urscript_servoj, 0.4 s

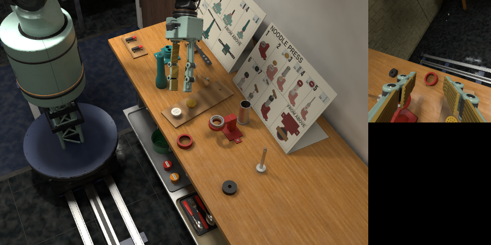R joints 34 37 129 -80 46 27, 387 -534 994, -37 -61 -70, -34 79 -51, 64. Torso joints 161. Camera -123 -1591 2241, 28 56 -78, 90 -44 0
servoj([0.5990, 0.6511, 2.2554, -1.3940, 0.8073, 0.4686])
rq_move(162)
set_torso([0.161])

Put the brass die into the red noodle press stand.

servoj([0.4489, 0.7613, 2.3226, -1.5957, 0.8772, 0.2113])
